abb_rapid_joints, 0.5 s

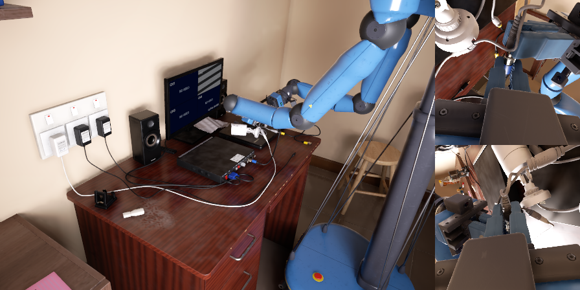R joints 0 3 95 56 -76 14, 527 -40 123, 32 80 -51, -12 -50 -86, 12. L joints -7 24 66 58 -106 -4, 489 -17 122, -38 -78 -50, -13 -49 86, 11. Torso joints 677. Base. Camera -55 1230 708, 48 -74 -48, -83 -56 3
T_ROB_R: MoveAbsJ [0.4,2.8,94.9,55.8,-75.7,13.9], vmax, fine, tool0;
T_ROB_R: g_MoveTo 12.0;
T_ROB_L: MoveAbsJ [-6.9,23.9,65.7,58.3,-106.4,-4.4], vmax, fine, tool0;
T_ROB_L: g_MoveTo 11.4;
Set_torso [676.6];
Set_base [0.0,0.0,0.0];

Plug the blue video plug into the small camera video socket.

T_ROB_R: MoveAbsJ [-7.2,6.5,101.6,32.9,-86.4,27.5], vmax, fine, tool0;
T_ROB_R: g_MoveTo 0.0;
T_ROB_L: MoveAbsJ [-13.1,23.5,77.5,40.4,-109.6,5.9], vmax, fine, tool0;
T_ROB_L: g_MoveTo 0.0;
Set_base [-0.1,0.1,0.0];
